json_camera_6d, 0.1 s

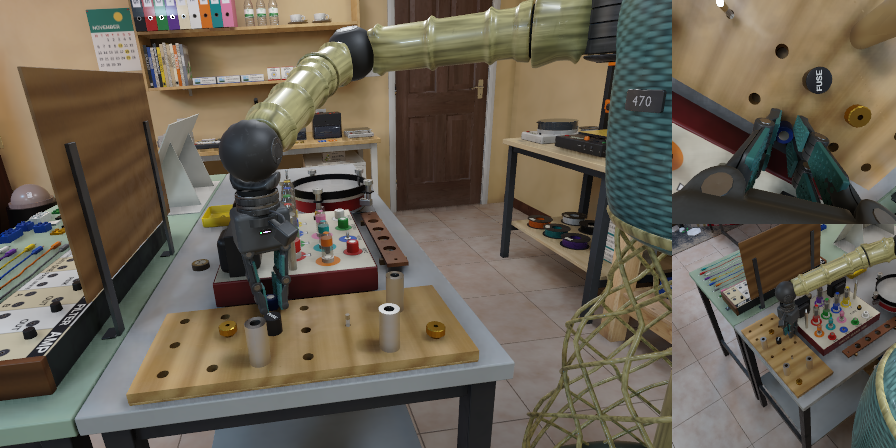R -105 114 662, 6 94 34, -92 19 -35, 19. Base. Camera 361, -6 -94 -33
{"arm": {"position": [-0.105, 0.114, 0.662], "rotation": [0.388, 0.293, -0.874, -0.920, 0.188, -0.345], "gripper": 0.019}, "base": [0.000, 0.000, 0.000]}

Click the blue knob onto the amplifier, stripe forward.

{"arm": {"position": [-0.105, 0.114, 0.662], "rotation": [0.388, 0.293, -0.874, -0.919, 0.187, -0.346], "gripper": 0.011}, "base": [0.000, 0.000, 0.000]}
